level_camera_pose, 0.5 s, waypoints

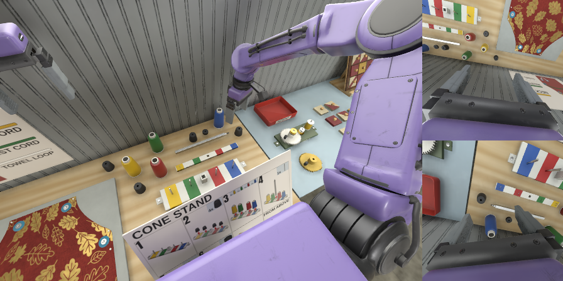R 100 482 484, -3 100 -6, -62 -7 -78, 94. L -349 233 277, 0 100 0, -91 0 -42, 94. Base. Head -25 54. Camera 635, 0 81 59, 100 0 0
R525620371497600494438493422094 L413558319500600500409500458094 B500500500 E500500

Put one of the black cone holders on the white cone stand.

R532623376500600500443500418094
